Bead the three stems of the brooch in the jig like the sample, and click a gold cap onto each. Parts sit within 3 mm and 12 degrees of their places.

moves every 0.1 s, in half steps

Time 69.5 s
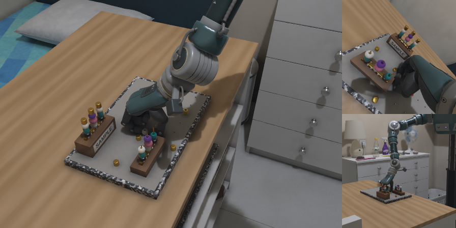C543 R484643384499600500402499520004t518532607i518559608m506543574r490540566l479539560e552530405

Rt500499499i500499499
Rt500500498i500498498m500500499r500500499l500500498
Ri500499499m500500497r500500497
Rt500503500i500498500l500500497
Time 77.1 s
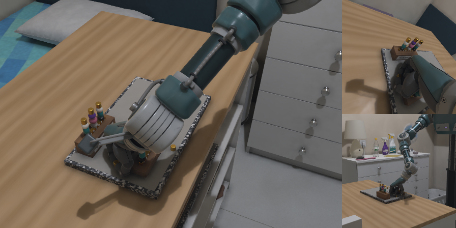C543 R471643360486599493453500588002t517533607i519557609m507544574r490540566l479539559e549553382

Rm500500498r500500497l500500498
Ri500498498m500500497
Rt500502499i500497499m500500497r500500497l500500498
R501492497500494500500
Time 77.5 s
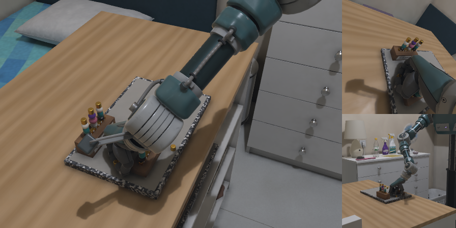C543 R471643360486599493453500588002t517533606i519556608m507544571r490540563l478540557e549553381

R501476497500484500500
R500460500500472500500m500500498r500501499l500500499
R503448501500464500500e504456558
R507444501500460500500e506450562
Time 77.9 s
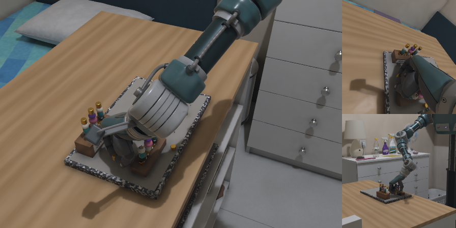C543 R471637361487599491439500579002t517534606i518557608m507544569r490541562l478540556e550548389

R510444497500458500500e510450560
R517448498500458500500e516456559
R524452499500458500500e520456557
R538464499500458500500e525462555
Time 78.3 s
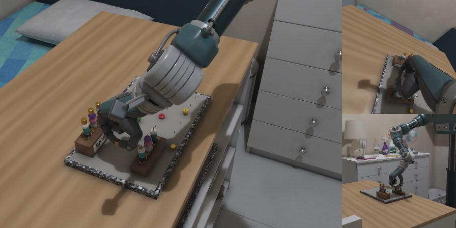C543 R474626361490599488419499558002t517534606i518557608m507544569r490541562l478540556e553538402

R548482498500458500500e532470551
R551496499499462498500e533480544
R545504500499464498500e529486535
R530506498500474500500e521490523
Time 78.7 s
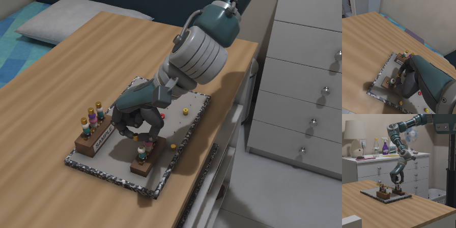C543 R483624361494599486406500535002t517534606i518557608m507544569r490541562l478540556e559533411

R517506498500486500500e510494511
hold
hold
hold
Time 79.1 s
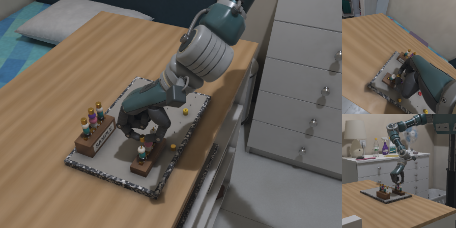C543 R485625361495599485404500529002t517534606i518557608m507544569r490541562l478540556e560533412

hold
R499498494
R496498488
R496500484
R497502486
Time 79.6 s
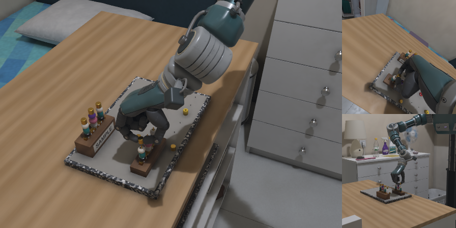C543 R485625359495599485404500529002t517534606i518557608m507544569r490541562l478540556e559533411

R500504491
R500506496
R501506497
R501506497
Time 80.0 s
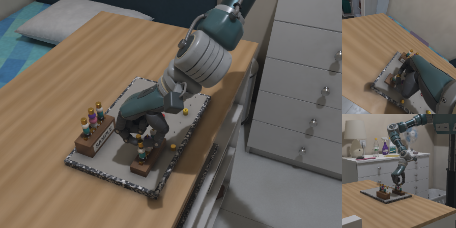C543 R484627359495599485404500529002t517534606i518557608m507544569r490541562l478540556e559534410

R502506499
R502506499
R501504497
hold
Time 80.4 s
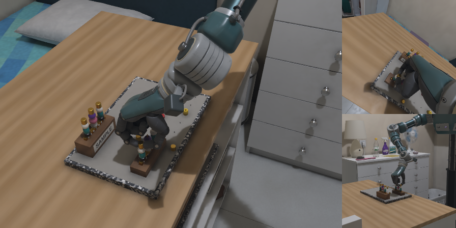C543 R485628359495599485404500529002t517534606i518557608m507544569r490541562l478540556e559535410

hold
hold
R501500497t500501500i500498499
Rt501500500i500499500
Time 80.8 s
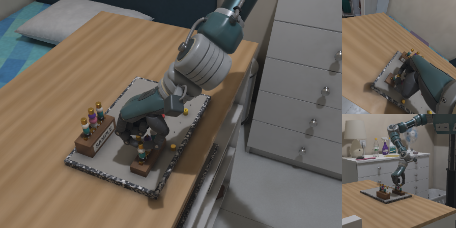C543 R485628359495599485404500529002t517534607i518557608m507544569r490541562l478540556e559535410

Rt500499500i500501500
Rt500498500i500502500
Rt500497500i500503500
R500496500500498500500t500497500i500503500
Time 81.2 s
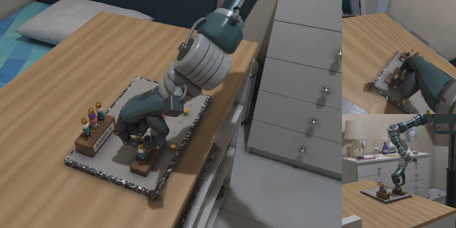C543 R485628359495599485404500529006t518531607i518559609m507544569r490541562l478540556e559535410

R500484500498492501500t499492501i498509499m500500502r500500502l500500501
R498470505496482500500t499494500i498509499m500500504l500500502
R496468522494472501500t500497499i499507499r500500502e504450525
R493476544493466499500t500500499i500502500m499500503r500500502l501500502
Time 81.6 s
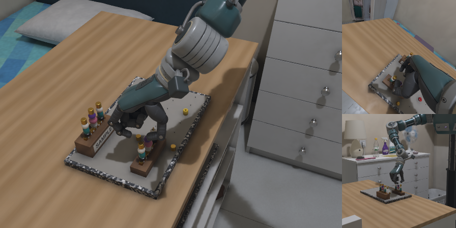C543 R484623362497598482401500515016t517525606i517569608m507544572r490541564l478539558e560530413

R491494558493464499500
R490510561493462499500
R491526558491462500500m500500501r500499501l500500501
R490534552491462500500
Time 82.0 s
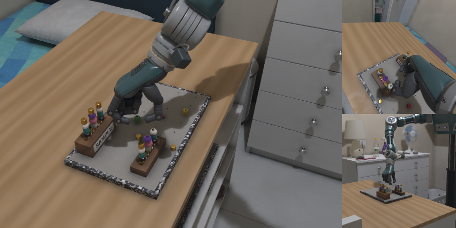C543 R482626374503597476401501489016t517525606i517568608m506544574r490541565l479539559e557520413

R491542540492462502500e450502449
R492550529494462501500e468544453
R501554515493466499500e485568461
R505548506495472498500e493568463
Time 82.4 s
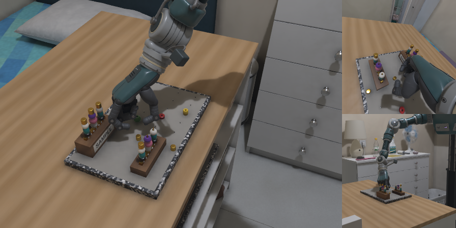C543 R481636380510596473406500465016t517525606i517568608m506544574r490540566l478539559e550525405

R504526498497484499500e496544475
R502510495
R501500497500500500500
hold
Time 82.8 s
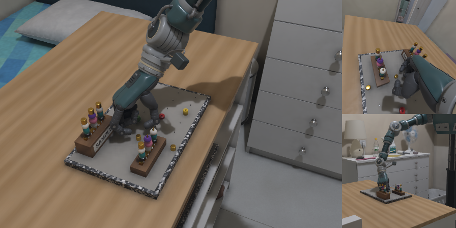C543 R481638380511596473408500460016t517525606i517568608m506544574r490540566l478539559e549531402

R502498499
R502502495t500505500i500495500
R500510491
R501518488i501495500
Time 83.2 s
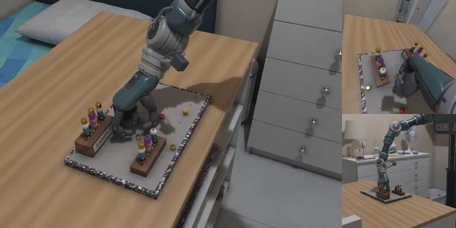C543 R481640379511596473408500461010t517529606i517565608m506544574r490540566l478539559e549532401

R501522488i501495500
R501518493t501501500i501495500e506530490
R502512495t500502500i500495500e509526496
R502506499t500503500i500495500e508518498
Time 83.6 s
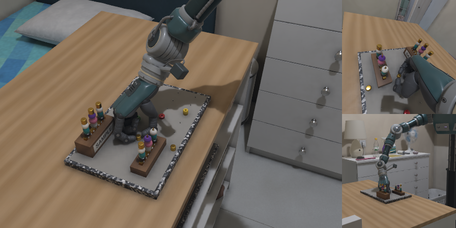C543 R481643378511596473408500461005t517531606i518559608m506544574r490540566l478539559e550536400

Rt500504500i500495500e504512498
R501500497t500504500i501495500
Rt500500499i500498499
Rt500500499i500498498m500500498r500500498l501500498
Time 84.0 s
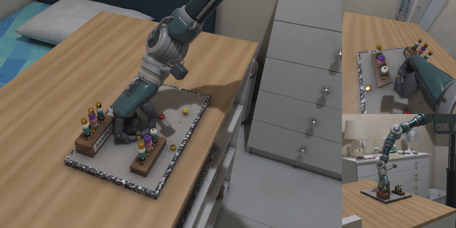C543 R481643378511596473408499461003t517533606i518557609m506544574r490540566l478539559e551537400

Rm500500497r500500497
Rt501503499i501497499m500500497l500500497
R502496499m500500497r500501498
R503484496500502500500
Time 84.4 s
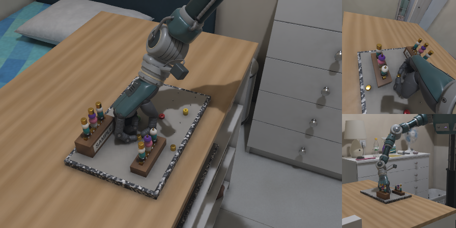C543 R481643378511596473408500461002t518534606i519557608m506544570r490541562l478539556e551537400

R503468496500506500500e509474527
R504440494500512500500e517450547
R506420486500514500500
R515416463500516500500
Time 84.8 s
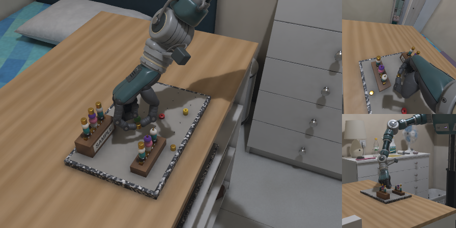C543 R482631377509596472405499468001t518534606i519557609m506544570r490541562l478539556e554527408

R527432446500516500500
R529458445500514500500
R521482458500510500500
R511496477
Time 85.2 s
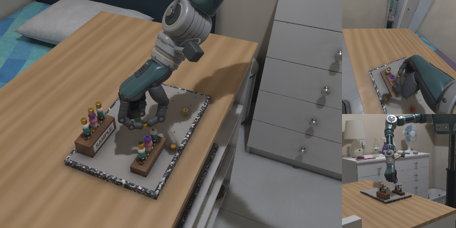C543 R486624368506596472403499477001t518534606i519557609m506544570r490541562l478539556e556518413

R504500491
hold
hold
hold
R504498491
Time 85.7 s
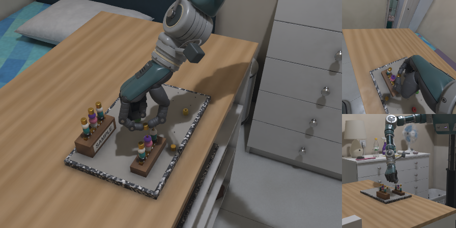C543 R487624368506596472403499477001t518534606i519557609m506544570r490541562l478539556e556518413

R506496486
R507498483
R504500487
R504504489
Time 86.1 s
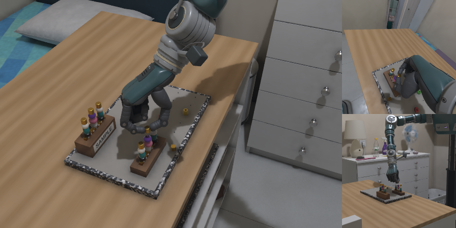C543 R488624365506596472403499477001t518534606i519557609m506544570r490541562l478539556e556518413

R501504493
R501506497
R501506497
R501508497
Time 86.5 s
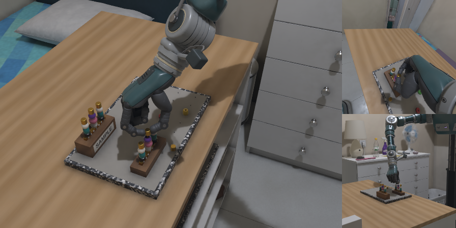C543 R488625365506596471403500477001t518534606i519557609m506544570r490541562l478539556e556519413

R501506497
hold
R501500497
hold
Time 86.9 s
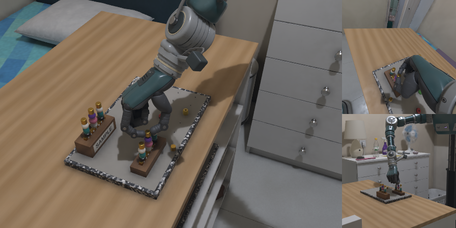C543 R488626365506596471403500477001t518534606i519557609m506544570r490541562l478539556e556520413

hold
R501500497t500501500i500498499
R501502497t500500499i500499500
Rt500499500i500501500
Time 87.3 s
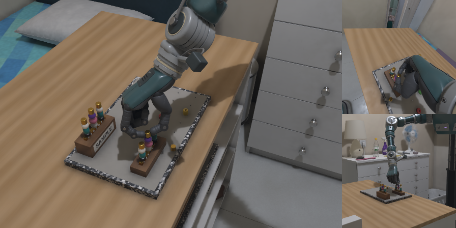C543 R487626365506596471403500477002t518533606i519557609m506544570r490541562l478539556e556520412

Rt500498500i500502500
Rt500497501i500503500
R501496497500504500500t500497500i500503500
R502488499498516501500t499492501i499510499m500500502r500500502l500500501
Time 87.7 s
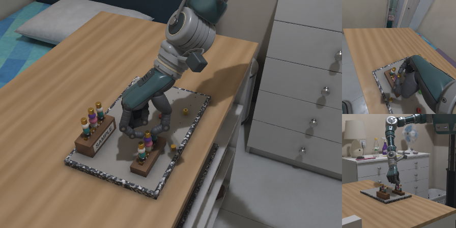C543 R487626365506596471402500478007t518530606i519561609m506544570r490541562l478539556e556520412

R502480499498528501500t499494500m500500503l500500502
R506478499498536501500t499497500m500500504r500500502
R509478500499538503500i499502500r500500502l501500502
R516484501497540504500
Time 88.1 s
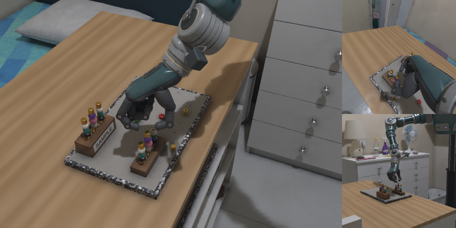C543 R488622365497595469400498503016t517525607i517569608m506544574r490541565l479539559e561521417

R521492503497540504500r500499501e539530521
R524502504496540502500r500499501e537534515
R522506504496540502500e534538510
R522512504496540502500e534546505
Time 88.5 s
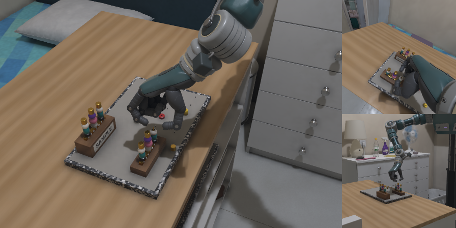C543 R492622366487594469405497530016t517525607i517569608m506544574r490540566l479539559e569528420

R522512504499540503500e528542502
R522514504499540503500e522542496
R521514503496540502500e516540492
R519516502496540502500e513540489
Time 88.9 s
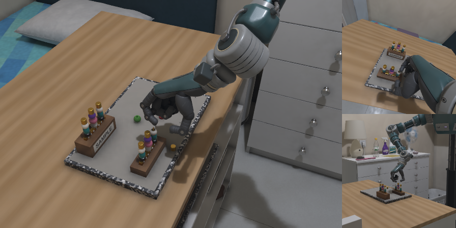C543 R496625368478593472417497556016t517525607i517569608m506544574r490540566l479539559e574536420

R519518502498540501500e509540487
R518518500499540503500e507538483
R518518500497540504500e506538481
R516520501496540502500e503538479
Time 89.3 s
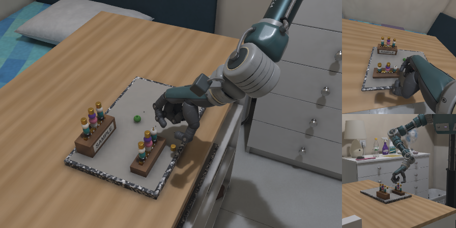C543 R499629369469592477436497576016t517525607i517569608m506544574r490540566l479539559e575544417

R514520502496540502500e500538478
R512522501498540501500e496536473
R511524499499540503500e496536470
R510524497498540501500e495536467
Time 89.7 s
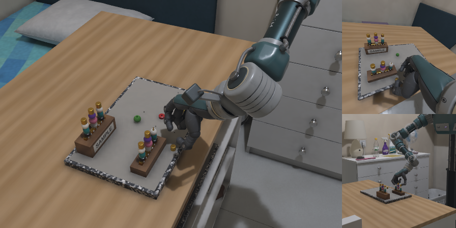C543 R501633370462591485459498591016t517525607i517569608m506544574r490540566l479539559e575551412

R508524498498540501500
R505522497496540502500e502544463
R503522496499536503500e510548462
R503514496499524503500
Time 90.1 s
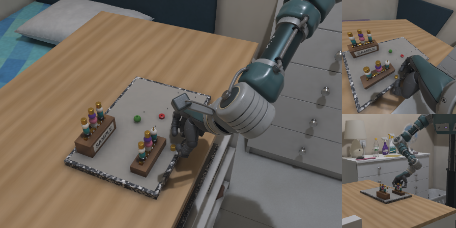C543 R502638370459591493484500599016t517525607i517569608m506544574r490540566l479539559e575560405

R501506497
R500500500500502500500
hold
hold
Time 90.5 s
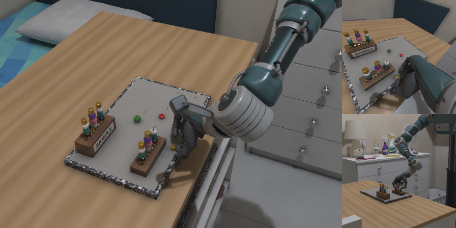C543 R502638370458591494486500599016t517525607i517569608m506544574r490540566l479539559e576561403

R496506500t501505500i501495500
R491516500
R491522500i500495500
R495520498i500495500
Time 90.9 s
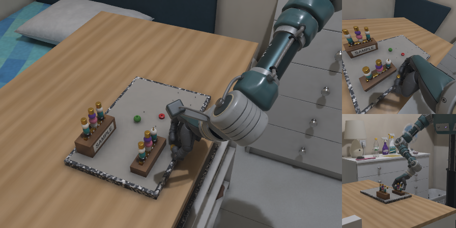C543 R500642370458591494486500599009t518530607i518564608m506544574r490540566l479539559e575562401

R498516501t500501500i500495500
R500510500t500502500i501495500
Rt500503500i501494500
R501500497t500504500i501495500
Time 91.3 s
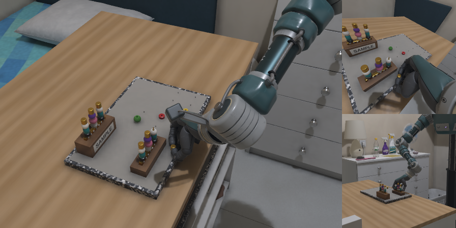C543 R500643371458591494486500599003t518532607i519557608m506544574r490540566l479539559e575563400

Ri501494500
Rt500500499i500498499
Rt500501498m500500498r500501498l500500499
Rm500500497r500500497l500500498
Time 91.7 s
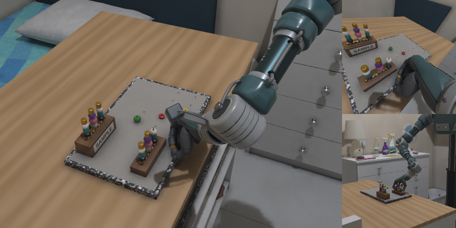C543 R500643371458591494486500599002t518533606i519556608m506544573r490541565l479539559e575563400

Ri500499499m500500497r500500497l500500497
R501492497m500500497r500500497
R501480497
R497468499500490500500
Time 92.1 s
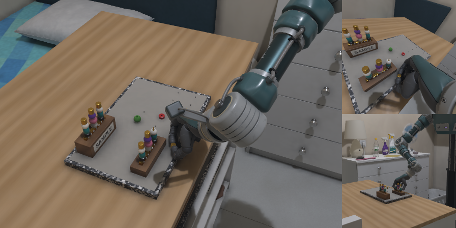C543 R500641370458591494486500599002t518533606i519556608m506544569r490540562l479539556e575563401

R496466500500476500500e504470536
R495466503500464500500e506460544
R493468504500460500500e509458545
R490468503500460500500e512460541
